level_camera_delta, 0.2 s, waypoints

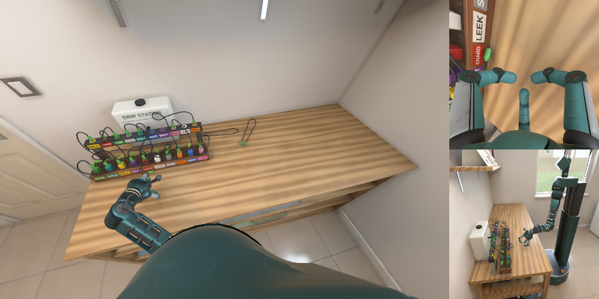R -358 668 308, -10 89 45, 5 45 -89, 28, tips 0 -23 137, 19 11 137, -19 11 137. Base. Camera 709, 0 77 64, 100 0 0

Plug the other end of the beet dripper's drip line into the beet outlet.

R477488520528483493503t500499500i502501500m498501500 B500500500
